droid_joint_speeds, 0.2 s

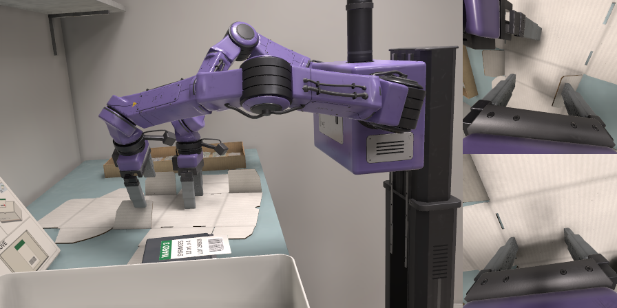R joints 126 5 41 93 -30 -62 86, 489 -33 15, 0 0 -100, 23 97 0, 94. L joints 106 19 62 62 -16 -82 40, 604 56 81, -10 -43 -90, 20 87 -44, 94. Torso joints 692. Base. Camera 483 1153 391, -8 -97 -22, -99 10 -7

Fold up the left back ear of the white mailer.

[0.00, 0.01, 0.00, 0.00, 0.01, -0.01, 0.00, 0.00, -0.18, -0.10, 0.05, -0.02, -0.20, 0.16, 0.01, 0.00, -0.003, 0.000, 0.000, 0.00]
